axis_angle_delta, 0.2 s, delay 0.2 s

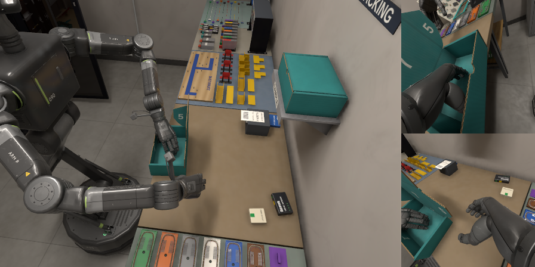R 591 -203 983, -35 56 -75, 93 34 -17, 60, tips 15 9 124, 21 85 125, 4 85 125, -12 85 121, -27 87 109. L 450 25 866, 1 -2 -100, -60 80 -2, 93, tips 16 6 123, 21 -103 125, 4 -103 125, -13 -103 122, -28 -102 103. Base. Camera 685 -681 1733, -7 69 -72, 99 12 2

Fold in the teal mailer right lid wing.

right position: 5.5 4.3 -1.6; rotation: 0.38 0.45 -0.81 19.9; gripper: 6.0; thumb: 0.0 0.0 0.0; index: 0.0 0.0 0.0; middle: 0.0 0.0 0.0; ring: 0.0 0.0 0.0; little: 0.0 0.0 0.0
left position: -0.2 0.2 -0.9; rotation: 0.63 0.78 0.05 1.3; gripper: 7.8; thumb: 0.1 -0.2 0.1; index: 0.0 0.0 0.0; middle: 0.1 0.4 0.1; ring: 0.0 0.0 0.0; little: 0.0 0.0 0.0
base: 0.0 0.0 0.0
